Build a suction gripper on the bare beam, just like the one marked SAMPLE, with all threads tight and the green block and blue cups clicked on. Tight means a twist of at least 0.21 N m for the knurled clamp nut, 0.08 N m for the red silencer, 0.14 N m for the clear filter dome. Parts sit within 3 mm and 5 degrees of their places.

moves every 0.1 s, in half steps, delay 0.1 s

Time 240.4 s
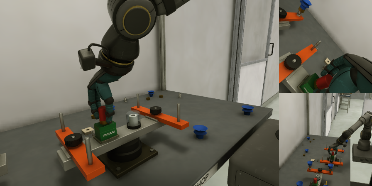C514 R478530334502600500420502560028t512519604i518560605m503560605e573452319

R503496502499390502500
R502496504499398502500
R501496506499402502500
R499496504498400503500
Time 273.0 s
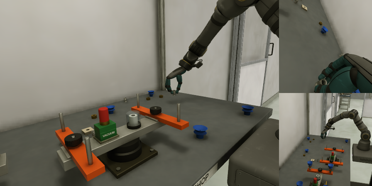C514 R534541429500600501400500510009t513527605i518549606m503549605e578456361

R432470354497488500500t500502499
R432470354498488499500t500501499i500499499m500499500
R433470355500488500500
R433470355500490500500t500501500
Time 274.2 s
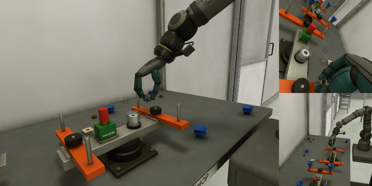C514 R502527359501600501400501492009t513527604i518549605m503549605e592446334

R432470357499490502500
R432470357497490500500
R432470357499490502500
R436472362499490502500
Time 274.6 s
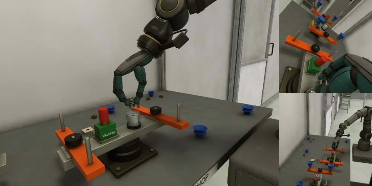C514 R491523335500600500401501487009t513527604i518549605m503549605e588447333

R439476368499490502500
R447484387499492502500
R456494404497494500500
R470504435
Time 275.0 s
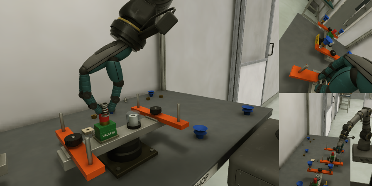C514 R481519314500600500402500481009t513527604i518549605m503549605e579449332

R481510459
R491510483500498500500
hold
hold
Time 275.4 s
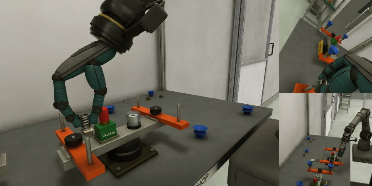C514 R477520307500600500402500480009t513527604i518549605m503549605e575450331

hold
R503498502499500502500
hold
hold
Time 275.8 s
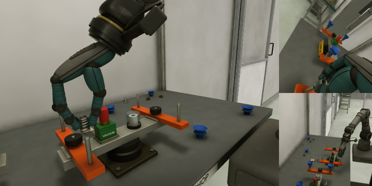C514 R478521307500600500402500480009t513527604i518549605m503549605e576450332

hold
R504504501
R508510499
R507514501
R502514501
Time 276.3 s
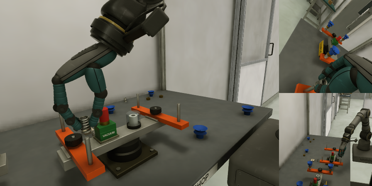C514 R478522307500600500402500480009t513527604i518549605m503549605e576450331

R493512505
R489514507
R493512505
R500510503
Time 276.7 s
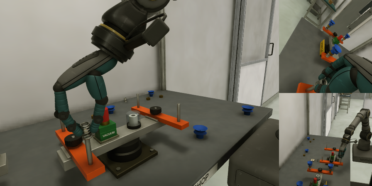C514 R477524307500600500402500480009t513527604i518549605m503549605e574450332

R504506501
hold
hold
hold
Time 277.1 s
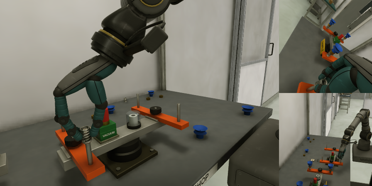C514 R478525307500600500402500480009t513527604i518549605m503549605e574450332

hold
hold
hold
R502498504
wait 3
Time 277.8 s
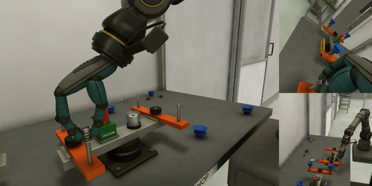C514 R478525307500600500402500480009t513527604i518549605m503549605e574450332

R500510503
R500524503e493504492
R500542503
R502550501
R502546501
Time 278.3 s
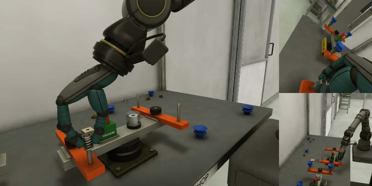C514 R478531307500600500402500480009t513527604i518549605m503549605e572451331

R503534502
R502520501
R500508503
hold
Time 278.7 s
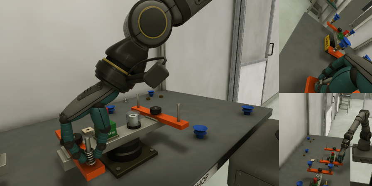C514 R478535307500600500402500480009t513527604i518549605m503549605e571452330

hold
hold
Rt500503499
Rt500501500i500499500m500499500
Rt500499500i500501500m500501500
